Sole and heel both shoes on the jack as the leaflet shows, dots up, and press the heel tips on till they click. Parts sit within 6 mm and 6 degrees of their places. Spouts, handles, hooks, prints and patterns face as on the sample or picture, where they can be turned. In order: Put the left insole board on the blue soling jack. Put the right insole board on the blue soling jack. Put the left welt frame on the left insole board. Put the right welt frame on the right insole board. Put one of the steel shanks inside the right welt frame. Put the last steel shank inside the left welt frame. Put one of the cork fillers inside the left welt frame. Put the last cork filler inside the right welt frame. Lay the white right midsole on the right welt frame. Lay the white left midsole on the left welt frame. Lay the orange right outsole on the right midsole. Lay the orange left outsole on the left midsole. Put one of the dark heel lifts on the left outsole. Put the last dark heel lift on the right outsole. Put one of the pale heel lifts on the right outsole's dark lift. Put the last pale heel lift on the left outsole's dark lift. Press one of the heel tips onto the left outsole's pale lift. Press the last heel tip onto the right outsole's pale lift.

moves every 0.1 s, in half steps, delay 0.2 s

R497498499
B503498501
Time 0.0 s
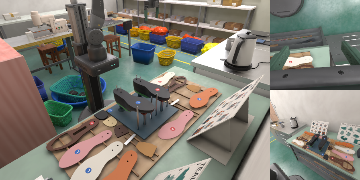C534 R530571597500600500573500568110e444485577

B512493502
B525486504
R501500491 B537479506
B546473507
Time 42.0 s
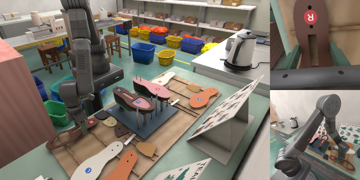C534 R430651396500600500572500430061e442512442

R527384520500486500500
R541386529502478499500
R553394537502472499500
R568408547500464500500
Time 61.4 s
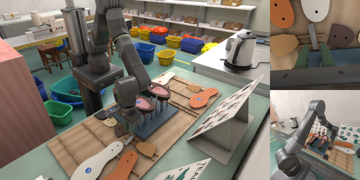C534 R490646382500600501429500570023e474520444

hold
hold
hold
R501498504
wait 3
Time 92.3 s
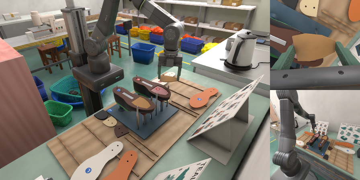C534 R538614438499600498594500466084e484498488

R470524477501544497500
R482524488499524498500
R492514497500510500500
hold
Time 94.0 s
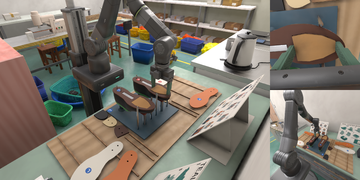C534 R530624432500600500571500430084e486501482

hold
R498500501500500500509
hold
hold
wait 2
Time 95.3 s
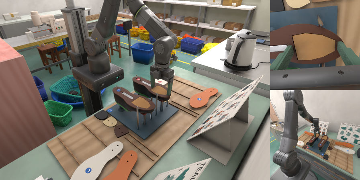C534 R530623432500600500571500429093e484500483

R518468573
R523486596500498500500
R526508610
R528522616500498500500
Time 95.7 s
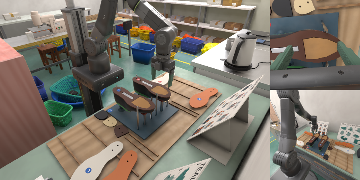C534 R533615443500600500572500430093e481496492

R528534616502498499500
R527540614502498499500
R526544610502498499500
R526546610
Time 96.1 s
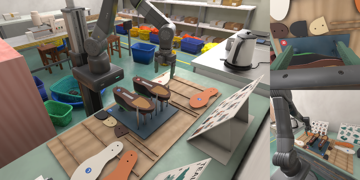C534 R539621468499600500573500431093e485496503

R526548610502498499500
R525550608
R524552606499498498500
R526554606499498498500
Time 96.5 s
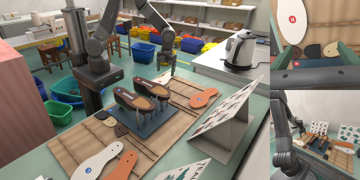C534 R545631491499600500574500432093e494500513

R523550598502498499500
R520544584502498499500
R513532560
R508520536
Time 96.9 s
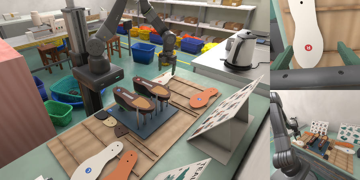C534 R551643513499600499574500433093e503507525

R504506516
hold
R498498501
hold
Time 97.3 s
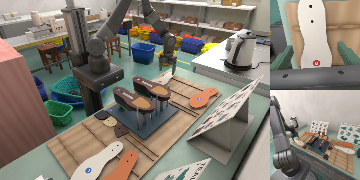C534 R552646520500600500575500433093e505509528

R497502499500500500479
R497514499
R499526498
R499532498
R499532498502498499500
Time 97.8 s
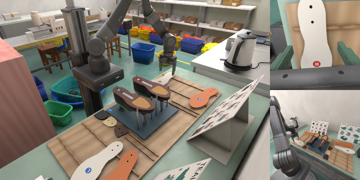C534 R552649520500600500575500433091e507511529

R497530499
R497528499
R498520501
R498510501
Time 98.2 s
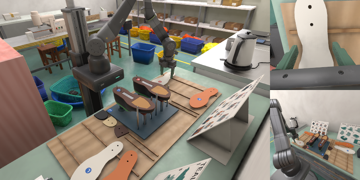C534 R553656520500600500575501434072e511515529

hold
hold
hold
R497498499500500500496
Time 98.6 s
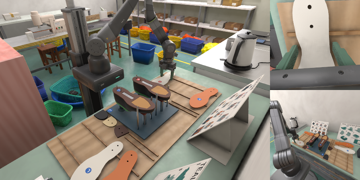C534 R553658520500600500575500434072e512516529

hold
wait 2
R500498500500500500496
hold
R497500499500500500496
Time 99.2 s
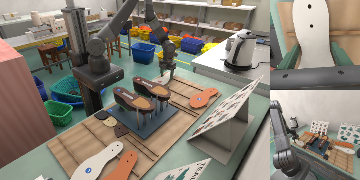C534 R552658520500600500575501434064e512516529

hold
R497500499499500498496
hold
R498500501
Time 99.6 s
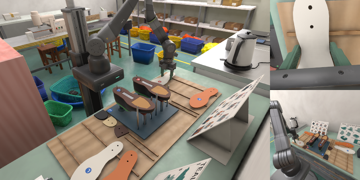C534 R553658520500600500575501434062e512516529

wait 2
R497486499
R497466497500500500500
R493436494500496500500
R490410487500492500500
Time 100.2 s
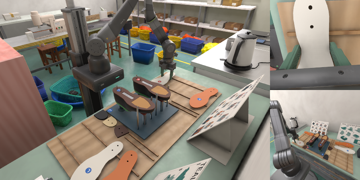C534 R553656520500600500575500434062e510514529

R482394471500482500500
R474392454500472500500
R463402439500462500500
R456416425498454501500
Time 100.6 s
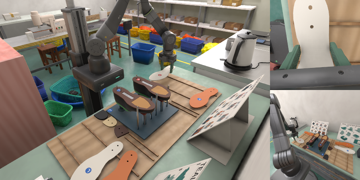C534 R550637515500600500581500442062e495501524

R449432415499446503500
R447446407499442503500
R445460403500440500500
R443472402500438500500
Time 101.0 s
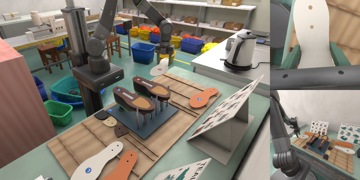C534 R541620499500600501597500474062e480492515

R442482400498438501500
R444488400498438501500
R441494398498436501500
R442498400498438501500
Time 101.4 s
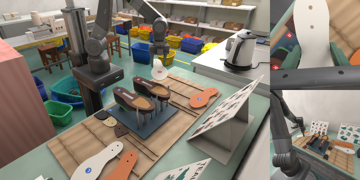C534 R529615478500600501598500520062e471489507

R447502407498442501500
R455504417498448501500
R468504440498462501500
R479504463498478501500
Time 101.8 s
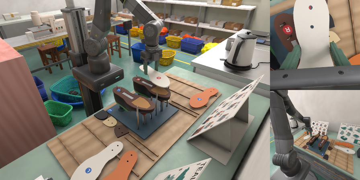C534 R517614458500600501580500560062e469489499

R489502483498490501500
hold
hold
R499498503499500498500
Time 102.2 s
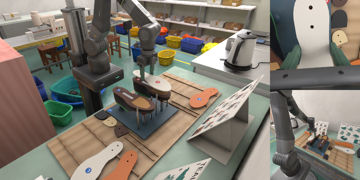C534 R513615451499600500570501571062e469489496

hold
hold
hold
hold
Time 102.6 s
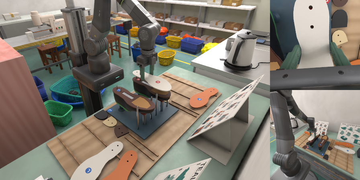C534 R513615451500600500570500571062e468489497

hold
R500500500
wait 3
R497508503500496500500
R495520504500494500500
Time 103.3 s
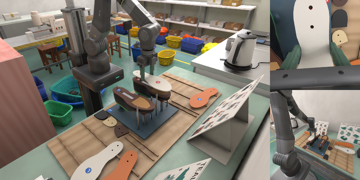C534 R514615451500600500570500571062e469489496

R496526501
R498526501497498499500
R498526501
R498524501
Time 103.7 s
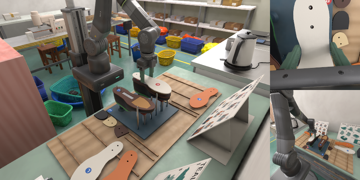C534 R513620451500600500568501573062e472491495

R500518500
R498510501
hold
hold
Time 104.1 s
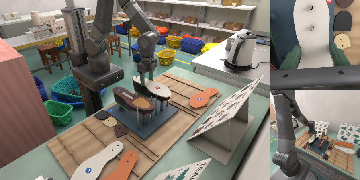C534 R513624451500600499568501573062e475492493

R498502501502500499510
R498502501502500499509
hold
hold
R500498500500500500500
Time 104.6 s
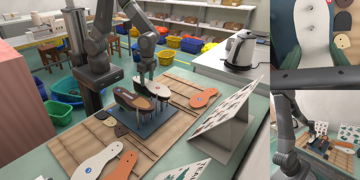C534 R513625451500600500568500573072e475493493

hold
hold
hold
hold
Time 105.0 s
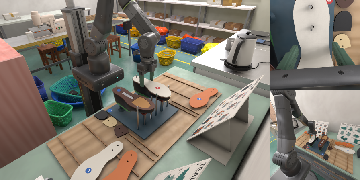C534 R513625451500600500568500573071e475493493

hold
R498484501
R495468498500502500500
R486458482500510500500
R477460462500520500500
R462468431500532500500
